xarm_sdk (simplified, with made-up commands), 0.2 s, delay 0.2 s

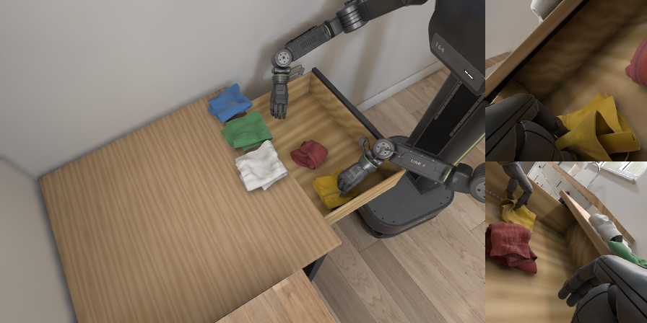R 512 -272 760, 12 21 -97, 46 86 24, 29, tips 13 19 105, 18 60 106, 3 60 105, -10 61 102, -23 62 92. L 446 66 699, 22 3 -97, -97 -13 -23, 0, tips 12 -30 105, 18 -42 106, 2 -40 106, -11 -38 102, -23 -74 92. Base. Camera 873 429 1802, -11 -48 -87, -92 38 -9
right.set_servo_cartesian([512.3, -272.0, 760.3, 165.9, 0.1, 151.9])
right.set_gripper_position(308)
right.move_thumb(12.8, 18.6, 104.9)
right.move_index(17.6, 60.3, 105.7)
right.move_middle(3.2, 60.4, 105.2)
right.move_ring(-10.4, 60.9, 102.1)
right.move_little(-23.4, 62.2, 92.1)
left.set_servo_cartesian([445.7, 65.7, 698.8, -167.0, 0.0, -82.6])
left.set_gripper_position(0)
left.move_thumb(11.7, -30.2, 105.0)
left.move_index(18.3, -42.1, 105.5)
left.move_middle(1.7, -40.0, 105.8)
left.move_ring(-10.8, -37.5, 101.7)
left.move_little(-23.3, -74.4, 91.9)
base.move(0.0, 0.0, 0.0)

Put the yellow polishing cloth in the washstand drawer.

right.set_servo_cartesian([512.5, -272.1, 760.3, 165.9, 0.0, 151.9])
right.set_gripper_position(306)
right.move_thumb(12.9, 18.6, 104.9)
right.move_index(17.5, 60.1, 105.7)
right.move_little(-23.4, 62.1, 92.1)
left.set_servo_cartesian([495.1, 69.4, 698.7, -159.1, 0.1, -80.3])
left.move_thumb(15.3, -53.9, 95.1)
left.move_index(16.6, -29.1, 99.5)
left.move_middle(3.6, -32.7, 101.7)
left.move_ring(-10.8, -37.7, 101.7)
left.move_little(-23.5, -74.0, 92.2)
